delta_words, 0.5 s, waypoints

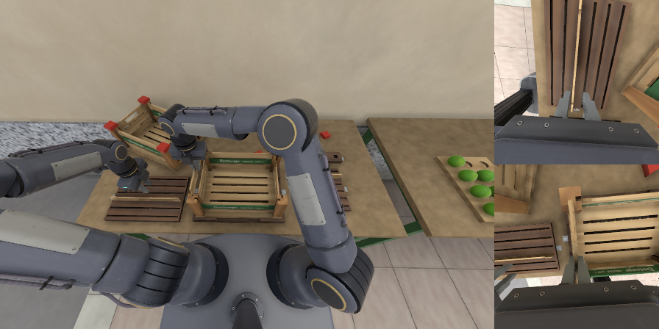R -192 550 356, 0 100 -3, 100 0 -1, 5. L -394 616 307, 0 100 0, 2 0 100, 24. Base. Camera 746, 0 83 56, 100 0 0

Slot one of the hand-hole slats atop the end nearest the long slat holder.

R down 4 near 2 tipaway 2 close 5 L right 0 tipleft 1 B500500500
